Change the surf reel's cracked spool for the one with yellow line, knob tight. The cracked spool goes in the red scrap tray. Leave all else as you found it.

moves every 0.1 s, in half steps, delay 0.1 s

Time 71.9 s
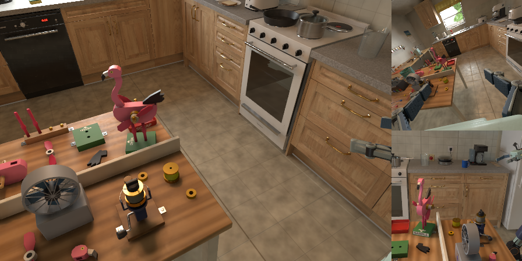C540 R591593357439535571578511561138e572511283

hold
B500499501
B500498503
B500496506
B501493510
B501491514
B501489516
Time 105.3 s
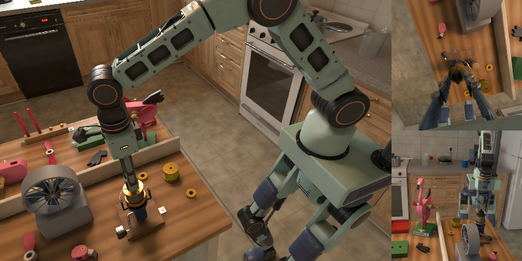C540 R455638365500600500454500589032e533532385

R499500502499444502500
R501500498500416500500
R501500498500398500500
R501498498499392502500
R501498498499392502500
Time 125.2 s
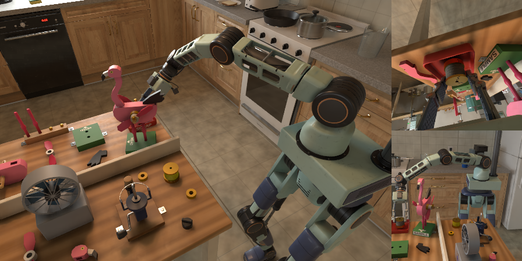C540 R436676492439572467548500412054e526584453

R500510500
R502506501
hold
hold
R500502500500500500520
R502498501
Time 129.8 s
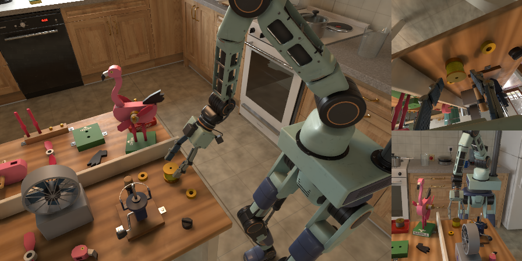C540 R480676409442578475539500408077e532535409

R489518495e479520479
R492510498e489510487
Re495502495
hold
R502500499500500500468
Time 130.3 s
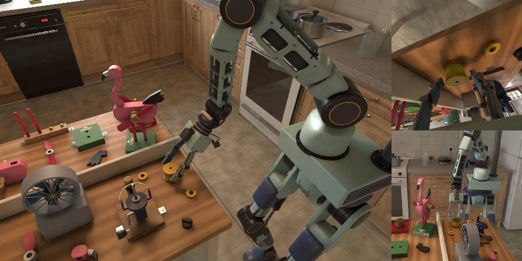C540 R478679409442578475539500408077e527539406

hold
R500500500
hold
hold
hold
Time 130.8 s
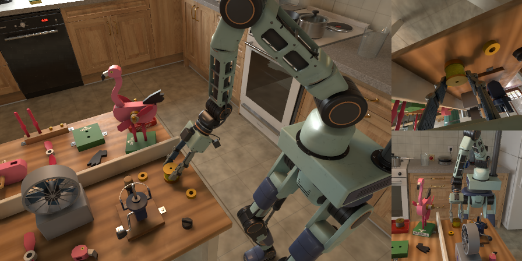C540 R478679409442578475539500408054e527539406

hold
hold
R500486500
R500468500
R499444498
R498428493500496500500
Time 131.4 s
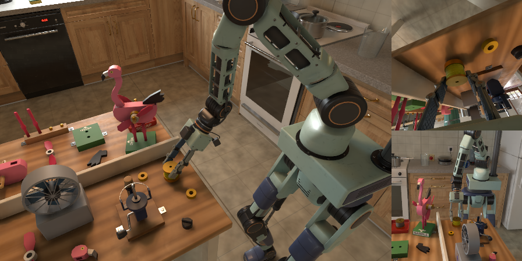C540 R478675409442578475539500408054e529536405

R491414481500490500500
R485408471500484500500
R480406461500480500500
R478412454499476502500
R475412449499474502500
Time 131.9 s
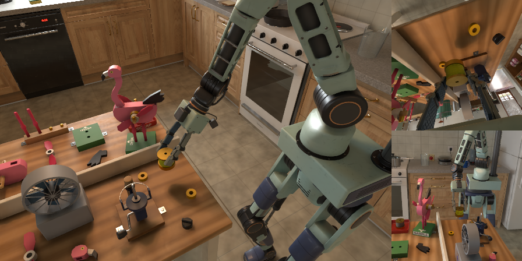C540 R475653403446578470549500413054e549521402

R474414447500474500500
R473418440498474499500
R470428435498472499500
R464442428500472500500
R460458420499472502500
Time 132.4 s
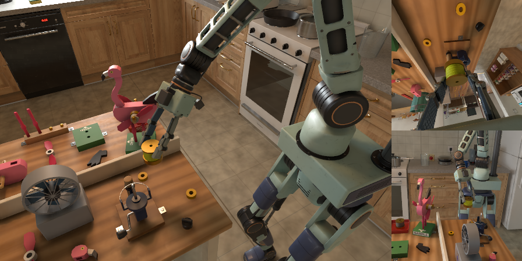C540 R467630388455578457569500427054e559515398

R460480420498476501500
R464498428498480501500
R472516444499486502500
R483528464499490502500
R492530483
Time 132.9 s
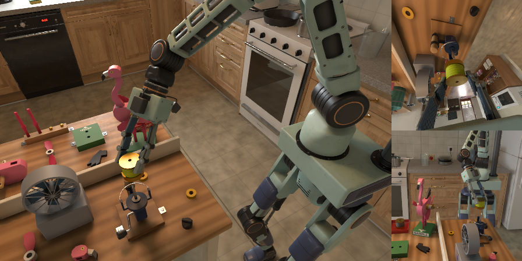C540 R457626368465578448583500443054e551519393

R497524497
R500512500
hold
R502500501
hold
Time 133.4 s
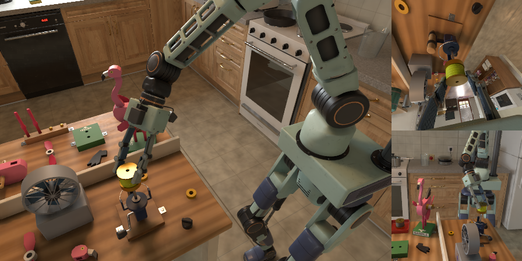C540 R456632366465578448584500445054e547521393

hold
R502504501
R502508501
R502510501
R501510502
R501512502
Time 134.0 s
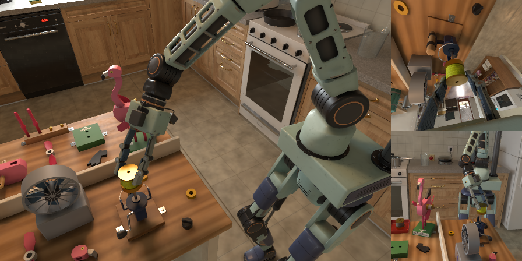C540 R456633366465578447584500445054e547522394

R502512501
R502510501
R500508500
R500506500
hold
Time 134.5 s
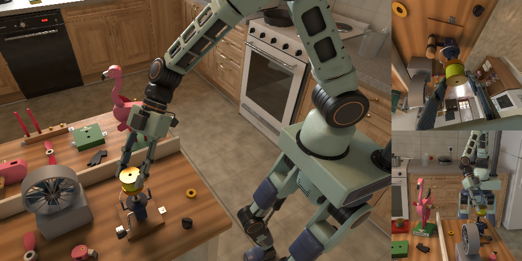C540 R457637366465578448584500445054e545523394

hold
R500512500
R500528500
R499542502
R499544502
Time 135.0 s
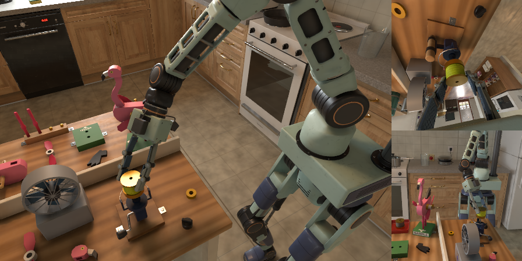C540 R457641366466578447584500445054e543524394

R500538500
R500526500
R500518500
R500510500
R499504502
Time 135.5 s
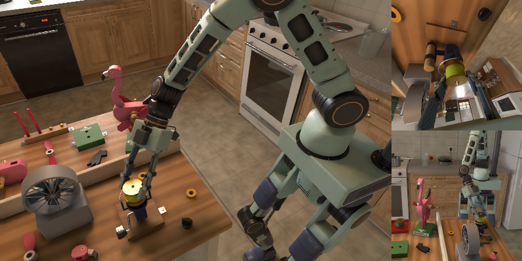C540 R456649366466578447584500445054e538528395

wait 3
R500502500
R500506500
R500500500
hold
hold
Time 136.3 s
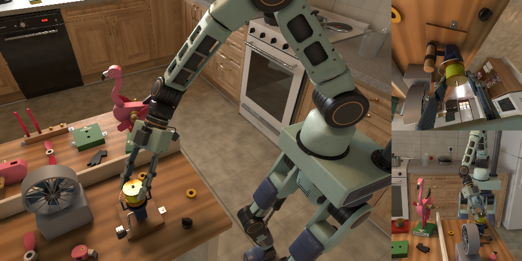C540 R456649366465578447584500445054e537528396

hold
hold
hold
R499500502500500500520
hold
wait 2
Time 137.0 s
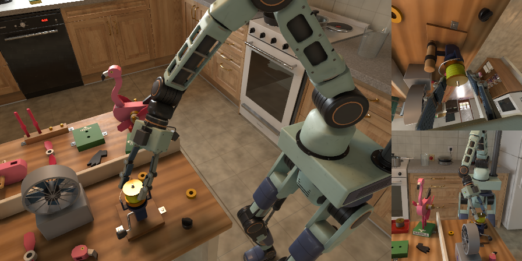C540 R456649366465578447584500445065e537528396

hold
R503490503
R506476508
R511456513
R514444516500498500500
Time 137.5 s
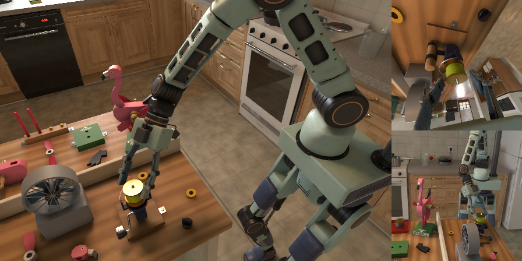C540 R457647367465578448584500445074e539527396

R517446515502492499500
R518460511505488497497
R518478503505482497500
R520494495507474496495
R523502494509468496500
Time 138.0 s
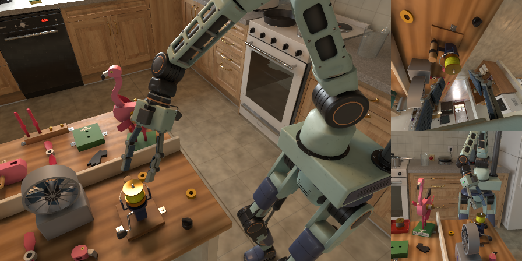C540 R462635370471580447588501453071e547522396

R525504493511466497500
R525506493513466499500
R523510492512466501495
R523512492512466503500
R523514494511466505500
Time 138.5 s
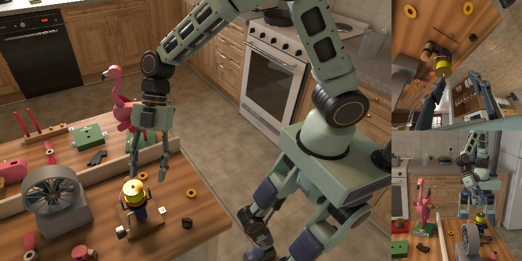C540 R468636368489586449598503483063e545523394

R521514493511464505500
R521516493513464506496
R521518493512466508500
R520518495510468507500
R520518495510466507500
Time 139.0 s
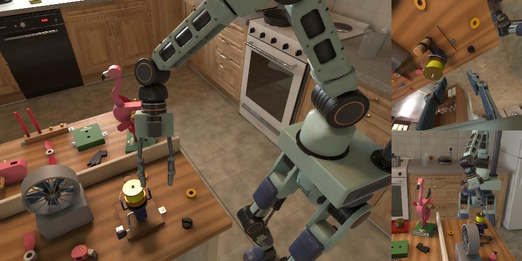C540 R474641367500591458598508516059e543524391

R518518495512466508495
R520518495512466508500
R520518495510466509500
R518518495510468509500e504500480
R518518495512468508495
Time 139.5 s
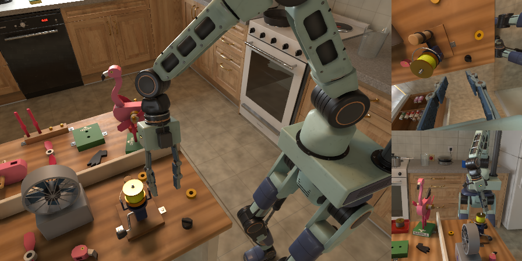C540 R479646365505595468587511548054e543524389

R521518493512466508500
R520518495510466507500
R518518497510466507500
R520518495512466508496
R521518493512466508500
